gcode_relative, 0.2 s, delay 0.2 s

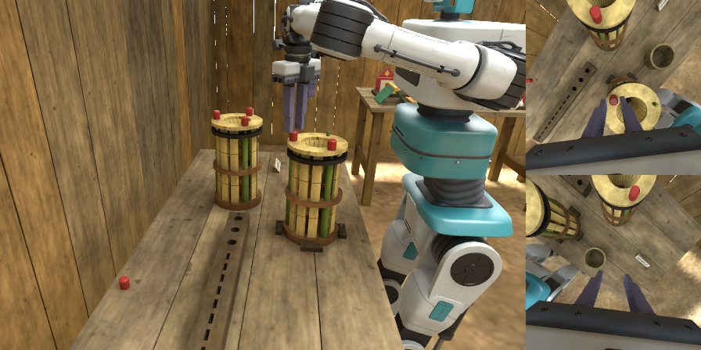R 372 -312 348, 0 0 -100, 51 -86 1, 50. L 409 4 322, 0 -1 -100, -68 -73 0, 31. Base. Camera 419 957 608, 7 -91 -41, -100 -8 2

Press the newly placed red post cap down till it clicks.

T2 G91 G1 X0.0 Y0.0 Z0.0 A0.2 B-0.1 C-0.1 S30.9
